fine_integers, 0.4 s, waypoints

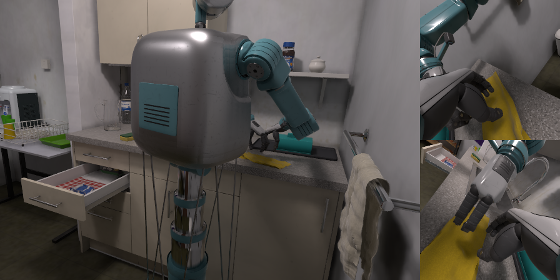R 500 -88 361, -2 4 -100, 23 97 4, 42, tips 15 18 125, 21 75 125, 4 75 125. L 429 -52 363, 2 -3 -100, -4 100 -3, 42, tips 15 -18 125, 22 -75 125, 4 -75 125. Base. Camera -690 -610 706, 77 59 -25, 61 -79 5
50008,-8844,36133,-3536,-31014,-609,4201,1533,1804,12453,2094,7489,12523,439,7521,12549,42900,-5163,36294,-576,31187,-468,4186,1507,-1841,12458,2154,-7545,12520,399,-7509,12493,0,0,0

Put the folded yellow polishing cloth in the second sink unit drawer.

49853,-7995,32288,-1280,-31135,-617,4226,1513,1789,12446,2089,7546,12553,422,7588,12613,42694,-7355,32280,1261,31138,-499,4194,1499,-1784,12439,2151,-7550,12518,385,-7576,12483,1,0,2
